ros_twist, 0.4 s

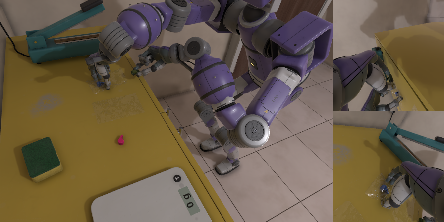R 698 -48 14, 0 -1 -100, 27 -96 1, 47, tips 13 14 124, 23 76 125, 6 76 125, -10 40 65. L 569 -34 37, 88 -4 -48, 9 99 8, 13, tips 15 -27 125, 15 -67 126, 7 -45 65, -10 -42 57. Camera 781 569 488, -34 -61 -71, -90 43 7

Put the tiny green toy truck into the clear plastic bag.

right_twist: {linear: {x: 0.000, y: 0.000, z: 0.000}, angular: {x: 0.00, y: 0.00, z: 0.00}}
right_gripper: {position: 0.046}
right_thumb: {thumb_x: 0.000, thumb_y: 0.000, thumb_z: 0.000}
right_index: {index_x: 0.000, index_y: 0.000, index_z: 0.000}
right_middle: {middle_x: 0.000, middle_y: 0.000, middle_z: 0.000}
right_ring: {ring_x: 0.000, ring_y: 0.000, ring_z: 0.000}
left_twist: {linear: {x: 0.047, y: -0.002, z: -0.008}, angular: {x: 0.06, y: -0.02, z: -0.01}}
left_gripper: {position: 0.000}
left_thumb: {thumb_x: 0.000, thumb_y: 0.000, thumb_z: 0.000}
left_index: {index_x: 0.000, index_y: 0.000, index_z: 0.000}
left_middle: {middle_x: 0.000, middle_y: 0.000, middle_z: 0.000}
left_ring: {ring_x: 0.000, ring_y: 0.000, ring_z: 0.000}
